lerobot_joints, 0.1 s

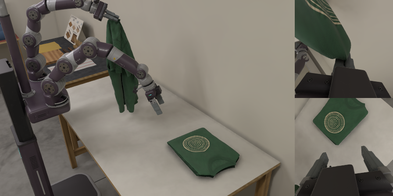R joints 41 42 4 79 1 33 -1, 495 -564 317, 29 -25 -92, -65 -76 0, 94. L joints -35 6 5 76 1 32 125, 506 -130 702, 72 -51 -47, 65 25 72, 8. Torso joints 824. Base. Camera -229 -1668 1137, 44 75 -50, 84 -54 -6
{"right_j1.pos": 40.9, "right_j2.pos": 41.5, "right_j3.pos": 4.4, "right_j4.pos": 78.9, "right_j5.pos": 0.6, "right_j6.pos": 32.6, "right_j7.pos": -1.0, "right_grip.pos": 100, "left_j1.pos": -35.3, "left_j2.pos": 5.9, "left_j3.pos": 4.7, "left_j4.pos": 75.5, "left_j5.pos": 0.5, "left_j6.pos": 31.5, "left_j7.pos": 124.8, "left_grip.pos": 9, "t1.pos": 823.7, "forward.pos": 0.0, "left.pos": 0.0, "turn_left.pos": 0.0}

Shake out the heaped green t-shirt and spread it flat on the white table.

{"right_j1.pos": 41.0, "right_j2.pos": 42.1, "right_j3.pos": 4.3, "right_j4.pos": 78.3, "right_j5.pos": 0.8, "right_j6.pos": 32.8, "right_j7.pos": -1.3, "right_grip.pos": 100, "left_j1.pos": -32.5, "left_j2.pos": 1.4, "left_j3.pos": 8.4, "left_j4.pos": 83.5, "left_j5.pos": 5.7, "left_j6.pos": 25.2, "left_j7.pos": 118.7, "left_grip.pos": 5, "t1.pos": 823.8, "forward.pos": 0.0, "left.pos": 0.0, "turn_left.pos": 0.0}
